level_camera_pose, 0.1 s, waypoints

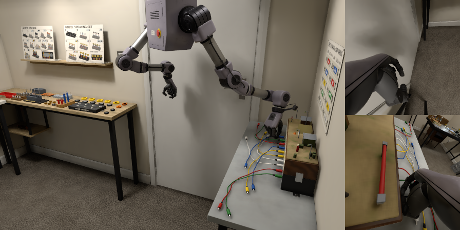R 565 613 1230, 27 96 2, -80 24 -55, 0, tips 14 37 109, 21 52 110, 5 44 65, -12 42 58, -28 39 53. L -51 508 1706, -45 87 -17, -80 -48 -36, 10, tips 15 -29 108, 22 -64 110, 5 -44 74, -11 -40 66, -27 -38 59. Base. Camera 646, -1 35 94, 100 3 0
R641653557527596502420524445000t500500500i500500500m500500500r500500500l500500500 L487627676455587483420452464010t500500500i500500500m500500500r500500500l500500500 B500500500

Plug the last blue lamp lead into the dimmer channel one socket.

R642653556525597503419523446000t502505498i500493496r500501499 L488627676455587482420451464011t499500500m500500499
